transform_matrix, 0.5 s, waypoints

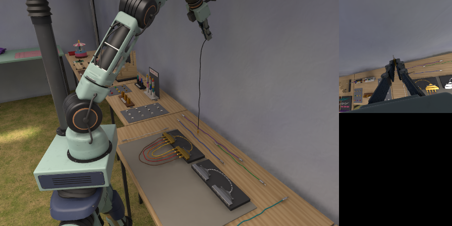R 537 506 571, 42 42 -81, 44 -87 -22, 8. Base. Camera 254 -689 791, 7 88 -47, 100 -8 -1
matrix: 0.795 0.437 0.422 0.537 0.258 -0.872 0.417 0.506 0.550 -0.223 -0.805 0.571; gripper: 0.008
base: 0.000 0.000 0.000

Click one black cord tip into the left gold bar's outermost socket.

matrix: 0.795 0.436 0.422 0.538 0.257 -0.872 0.416 0.505 0.549 -0.222 -0.806 0.571; gripper: 0.000
